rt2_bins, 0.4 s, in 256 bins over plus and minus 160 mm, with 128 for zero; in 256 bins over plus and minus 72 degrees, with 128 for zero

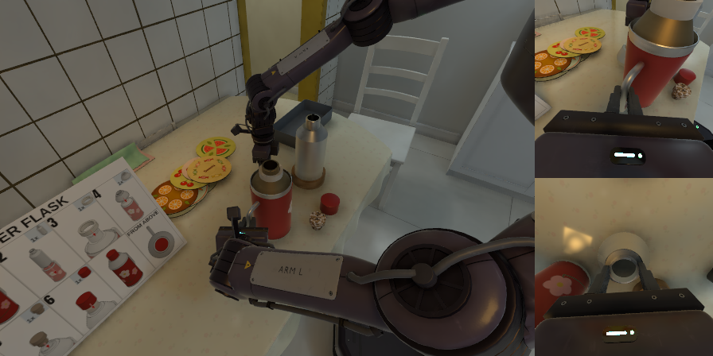R 581 -233 82, -1 0 -100, -1 -100 0, 51. L 570 17 127, 13 -87 -48, -99 -14 0, 11. Base. Camera 415 413 689, 17 -70 -70, -98 -20 -4

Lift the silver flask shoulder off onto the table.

0 129 128 116 128 128 127 160 128 129 128 128 128 128 255 128 128 128
